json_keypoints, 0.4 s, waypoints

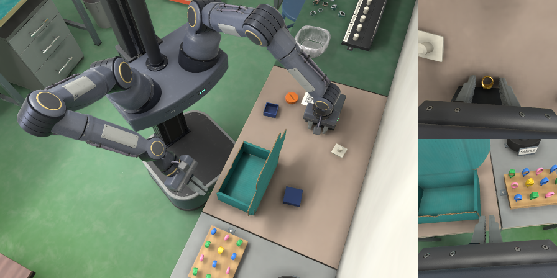R 499 -189 108, 61 28 -74, 41 -91 0, 6. L 551 305 18, -4 8 -100, -90 -43 0, 42. Base. Camera 921 -351 1179, -45 24 -86, 62 78 -10
{"right": {"points": [426.1, -221.9, 197.6, 493.8, -176.9, 108.4, 504.4, -200.1, 108.4]}, "left": {"points": [556.0, 294.9, 137.4, 523.0, 291.0, 17.9, 579.3, 318.1, 17.8]}, "base": [0.0, 0.0, 0.000]}

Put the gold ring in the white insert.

{"right": {"points": [425.9, -222.1, 197.7, 493.2, -176.1, 108.5, 504.7, -201.4, 108.5]}, "left": {"points": [555.4, 295.3, 131.5, 532.4, 296.1, 12.0, 568.7, 314.0, 12.0]}, "base": [0.0, 0.1, 0.000]}
